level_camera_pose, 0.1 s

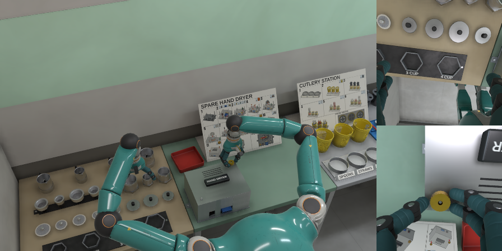R 187 1344 1220, 1 100 -1, -91 1 -42, 27, tips 0 -23 146, 12 22 146, -12 22 147. L -224 1260 1027, 0 100 0, 92 0 39, 126, tips 0 75 145, 12 -74 147, -12 -74 147. Base. Camera 2346, -1 68 74, 100 1 0
R547836555501600499409501458027t500500500i500500500m500500500 L444815507500600500592500539126t500500500i500500500m500500500 B500500500

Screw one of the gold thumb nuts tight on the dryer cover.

R546836555501600500436500423027t500501500m500499500
